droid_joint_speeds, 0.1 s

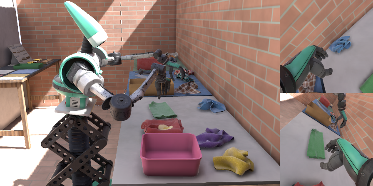R joints 64 39 -49 112 83 -70 -16, 463 -9 166, 4 15 -99, 25 96 16, 50, tips 15 14 124, 21 79 125, 4 79 125, -13 80 121, -28 82 109. L joints 74 71 -59 98 71 -51 17, 612 345 178, 20 -4 -98, -96 18 -20, 45, tips 15 -17 124, 21 -77 125, 4 -77 125, -12 -77 121, -28 -79 110. Torso joints 223. Base. Camera 348 -1543 600, 0 96 -27, 100 0 -2

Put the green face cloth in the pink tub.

[0.14, -0.61, -0.26, -0.56, -0.05, -0.05, -0.34, 0.48, 0.000, 0.000, 0.000, 0.000, 0.000, 0.000, 0.000, 0.000, 0.000, 0.000, 0.000, 0.000, 0.000, 0.000, 0.000, 0.00, 0.00, 0.00, 0.00, 0.00, 0.00, 0.00, 0.54, 0.000, 0.000, 0.000, 0.000, 0.000, 0.000, 0.000, 0.000, 0.000, 0.000, 0.000, 0.000, 0.000, 0.000, 0.000, 0.000, 0.000, 0.000, 0.00]
